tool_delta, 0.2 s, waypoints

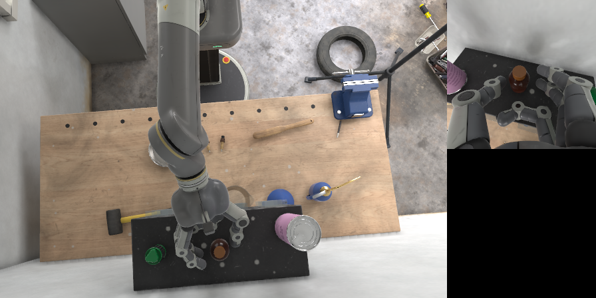R -14 751 -89, 22 64 -73, -96 0 -29, 60, tips 0 -43 176, 30 39 178, 0 40 178, -30 -25 119. Camera 1436, 0 99 16, 100 0 0

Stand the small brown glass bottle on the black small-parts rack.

R494500472500500500499t500500500i500501500m500501500r500500501
